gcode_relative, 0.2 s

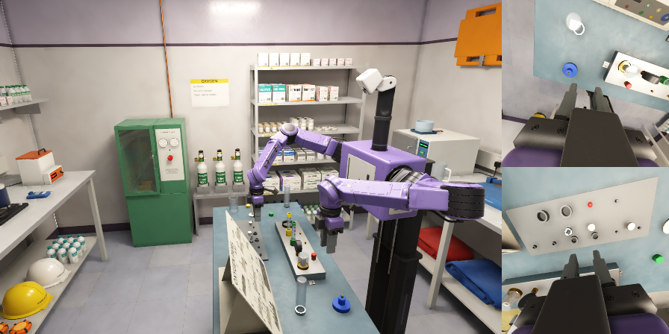R 535 -176 119, -1 0 -100, -11 -99 0, 30. L 401 260 214, 0 1 -100, 0 -100 -1, 32. Base. Camera 850 1047 792, -22 -92 -32, -97 23 -1

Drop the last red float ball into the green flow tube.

T1 G91 G1 X37.2 Y-17.1 Z-28.1
